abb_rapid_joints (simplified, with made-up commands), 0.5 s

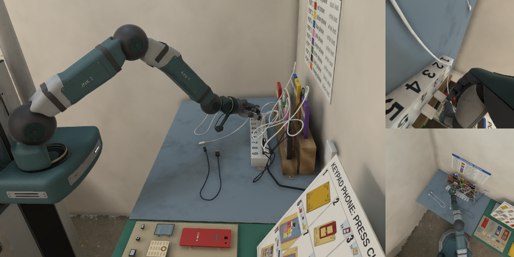R joints -38 57 86 -32 -77, 678 440 71, 91 -4 -42, 2 100 -5, 0, tips 17 34 106, 19 53 107, 6 43 74. Torso joints 624. Base. Camera 611 -655 606, -17 87 -46, 99 13 -11
MoveAbsJ [-37.7,57.2,85.7,-31.7,-76.7], v10, fine, tool0;
g_MoveTo 0.0;
Set_thumb [17.4,34.1,106.0];
Set_index [19.0,53.2,107.3];
Set_middle [6.3,43.2,74.1];
Set_torso [623.6];
Set_base [0.0,0.0,0.0];

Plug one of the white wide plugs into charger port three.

MoveAbsJ [-37.6,57.3,85.6,-31.6,-76.7], v10, fine, tool0;
g_MoveTo 0.3;
Set_thumb [18.6,47.1,99.9];
Set_index [21.1,41.7,100.6];
Set_middle [6.3,43.3,68.9];
